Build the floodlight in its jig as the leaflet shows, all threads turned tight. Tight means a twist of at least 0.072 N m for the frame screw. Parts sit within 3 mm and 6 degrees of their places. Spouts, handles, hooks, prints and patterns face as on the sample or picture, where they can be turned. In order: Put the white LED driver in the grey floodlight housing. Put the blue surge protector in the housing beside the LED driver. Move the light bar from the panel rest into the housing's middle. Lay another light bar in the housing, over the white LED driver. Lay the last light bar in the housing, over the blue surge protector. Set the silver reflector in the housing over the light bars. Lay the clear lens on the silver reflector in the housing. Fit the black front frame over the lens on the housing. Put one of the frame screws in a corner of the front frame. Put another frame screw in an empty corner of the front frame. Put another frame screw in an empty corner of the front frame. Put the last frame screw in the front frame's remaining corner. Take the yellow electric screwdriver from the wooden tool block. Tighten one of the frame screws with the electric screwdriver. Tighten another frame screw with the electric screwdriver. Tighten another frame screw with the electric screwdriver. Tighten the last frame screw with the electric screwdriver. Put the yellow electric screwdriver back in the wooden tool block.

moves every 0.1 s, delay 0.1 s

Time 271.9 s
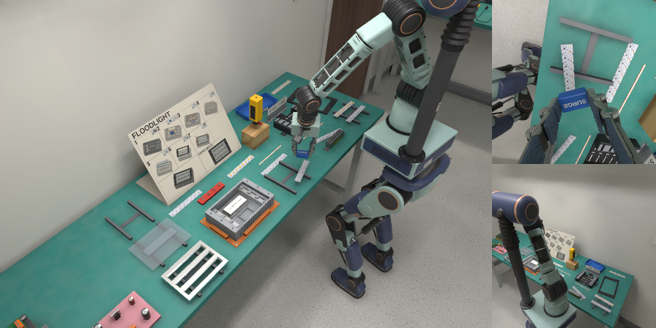C544 R547746525503598521400501509043e606616519

R465494467499481501500
R465496467499481501500
R465499467500481501500
R465501466500481500500
R466502466499482500500
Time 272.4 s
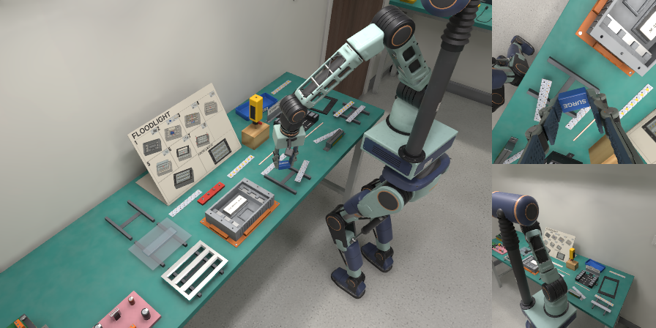C544 R529743508496598521403501477043e600622514

R466504467499481501500
R466506466499481501500
R467509465499481501500
R468512466500481501500
R470515467500482501500
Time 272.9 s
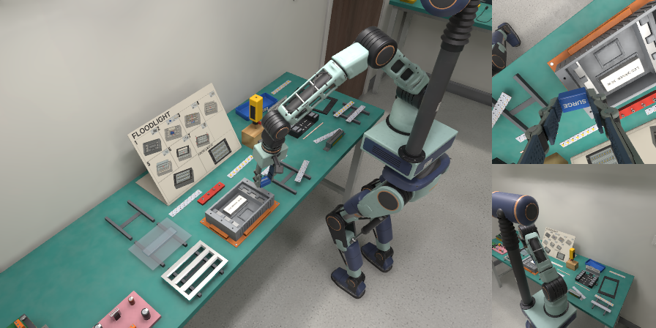C544 R511746489489598518417501444043e589634508

R473516469499483501500
R479515476499486501500
R485512483499490501500
R492507492499495501500
hold
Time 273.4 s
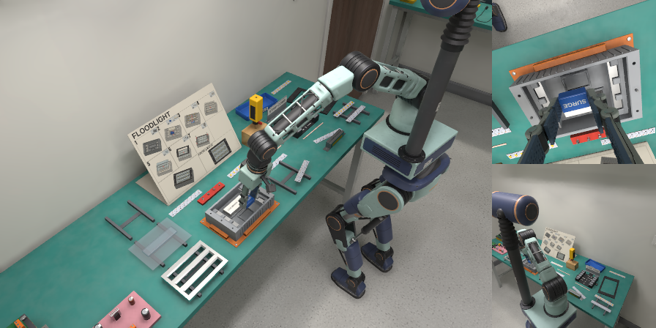C544 R498754474484598514437501423043e580650503

hold
R501500500500500500500
hold
R500500500
R500502500
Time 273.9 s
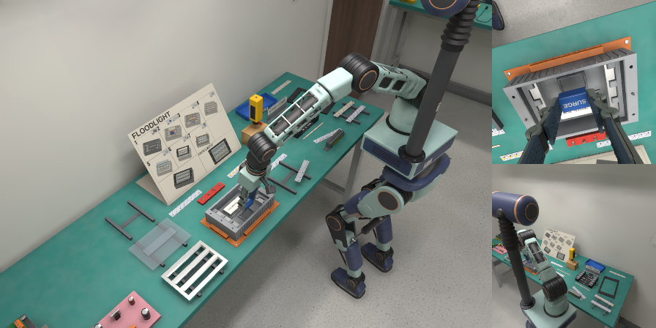C544 R498755474484598513437500422043e580649503

R500505499
R500511499
R500518500
R500522500
R500521500
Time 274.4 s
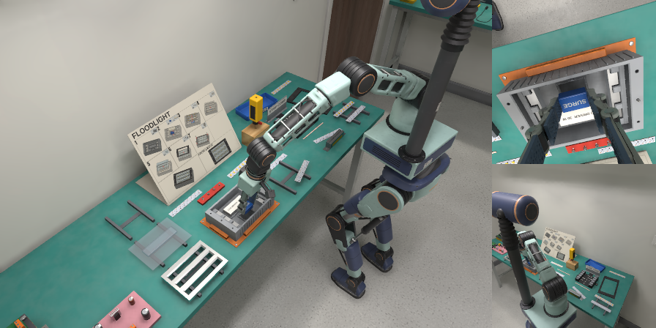C544 R498761474484598513437500422043e579652503

R500516500
R500511500
R500506500
R500502500
hold
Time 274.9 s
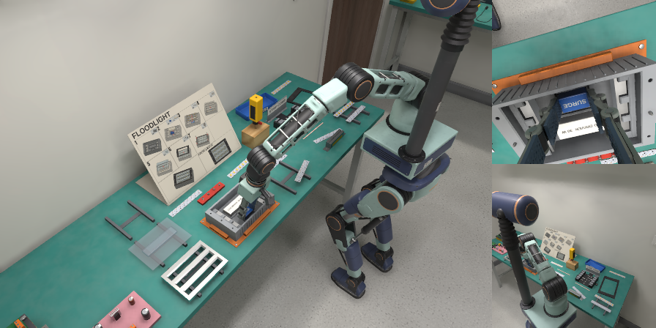C544 R498767474484598513437500422043e577656501

hold
R500501500500500500510
R500501500500500500507
R500501500
hold
R500495500
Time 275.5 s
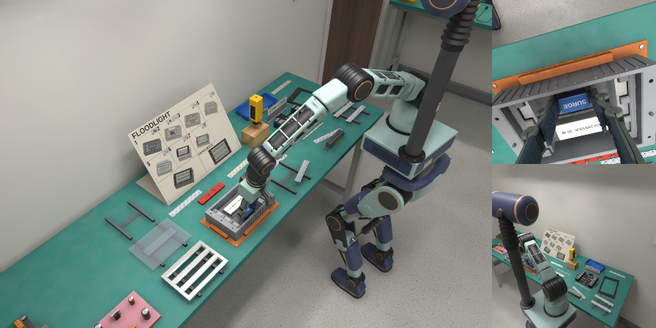C544 R498767474484598513437500422050e577656501

R500487500
R500480500
R500477500
R503478504500500500484
R509481512499501500500
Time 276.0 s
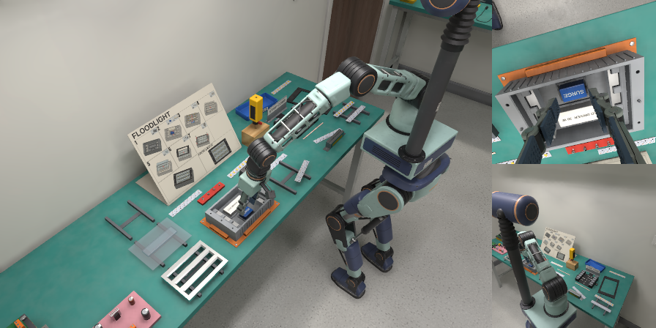C544 R498759474483598513437500422050e579652502

R516484524498504501500
R522484535497509501500
R526485540496511501500
R528487543495512501500
R529489546495513501500
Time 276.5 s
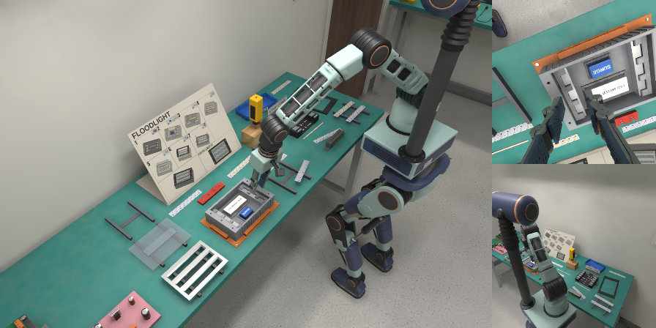C544 R510749493482598509426493433034e589630514

R528491545495513501500
R528492545495512501500
R528494546495512500500
R528495546495512500500
R528496546495513500500
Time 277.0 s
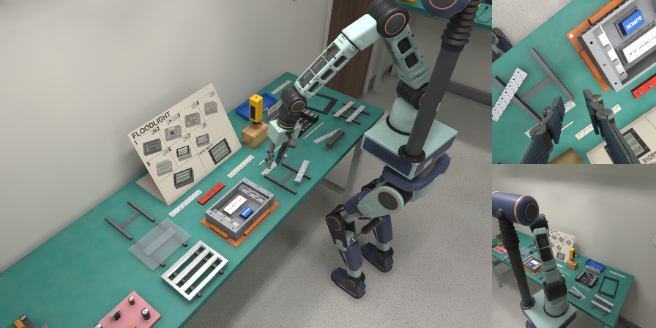C544 R525745518481598503413485454034e601616529

R529497545495513500500
R528498545495512500500
R528499545495512500500
R529499545495512500500
R529500545495512499500
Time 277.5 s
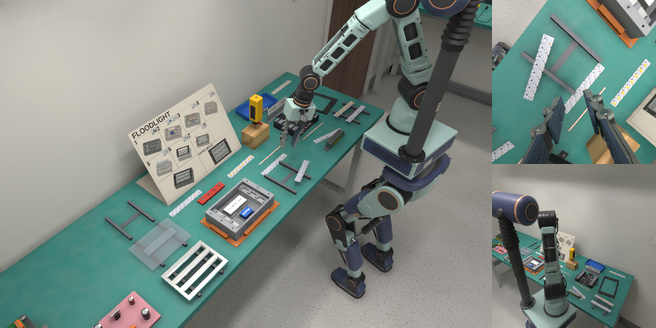C544 R539744541480598498405480475034e610610541

R529501544495512499500
R529502544495513499500
R530502545495513499500
R531503545494512499500
R530504543494512499500
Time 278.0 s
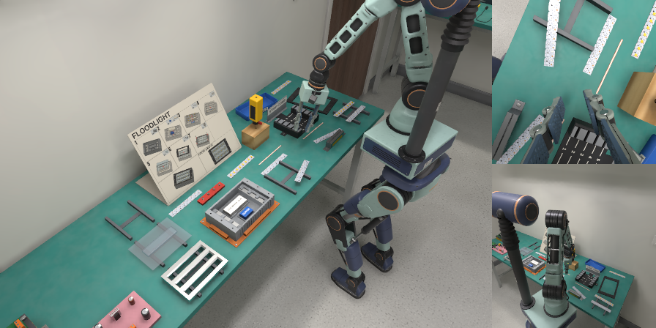C544 R557745568480597491402480502034e620606555

R531505543495512499500
R531505543495512499500
R532506544495513499500
R532506542495512498500
R532506541495512498500
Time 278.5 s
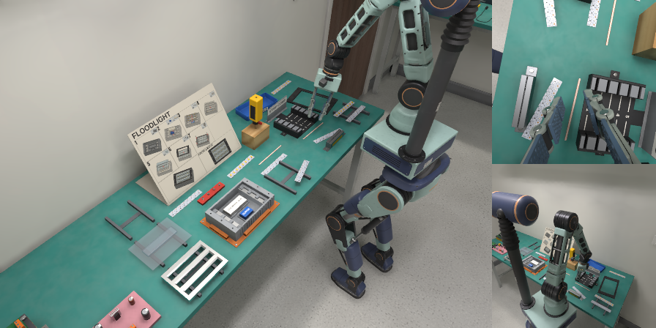C544 R574748592478597485405483527034e623607566

R533507541495512498500
R534508541494512498500
R535509540494512498500
R536510539495512498500
R536510537495512497500
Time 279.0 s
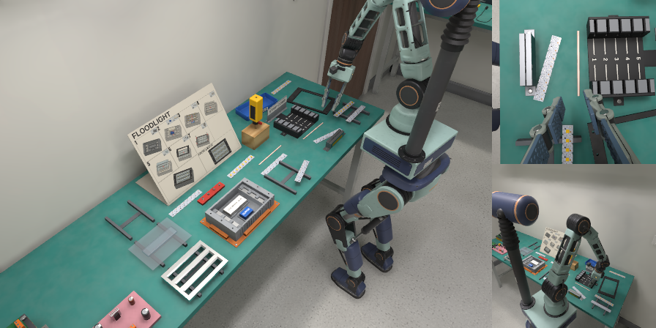C544 R590752612477595480412489547034e623611578

R536511536495512497500
R537513535495511497500
R532514528495510498500
R524514519496508498500
R514511510498505498500
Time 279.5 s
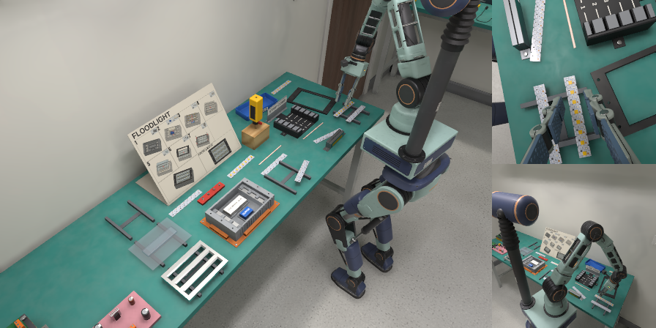C544 R610759631477594474425500566034e624622597

R505505504500502499500
hold
hold
hold
hold
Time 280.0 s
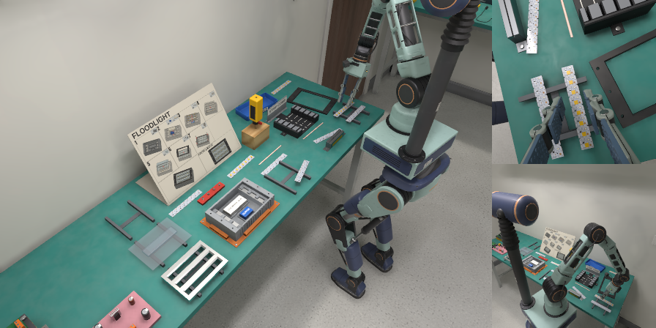C544 R611760632477594474426500567034e624623599

R501508500
R501515501
R501516501
R501513500
R500510500
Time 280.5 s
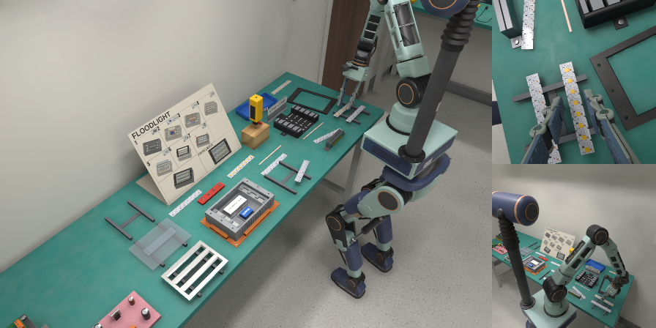C544 R612766632477594474426501567034e624626602

R500507500
R500504500
hold
hold
R500500500500500500486
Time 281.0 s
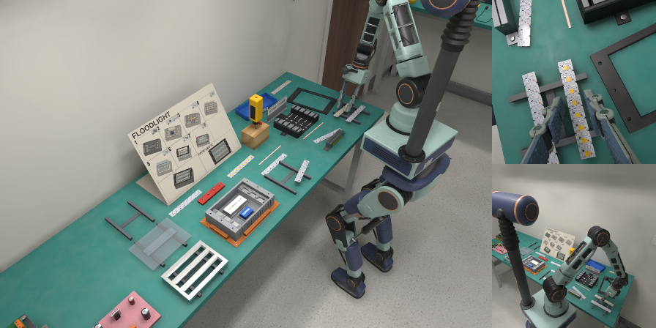C544 R612769632477594474426500567034e624628604

hold
hold
hold
hold
hold
R500495500500500500497
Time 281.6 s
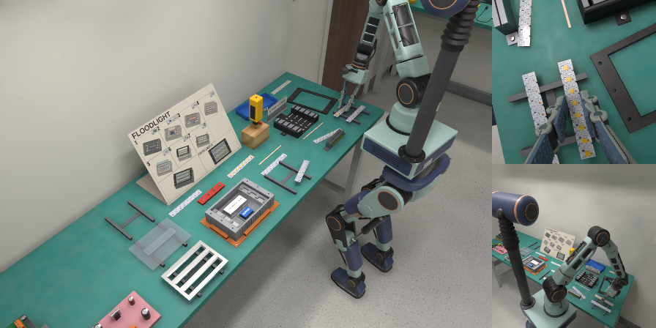C544 R612769632477594474426500567022e624628604

R499489499
R492484493
R484481486
R474481476
R468484468500499500500
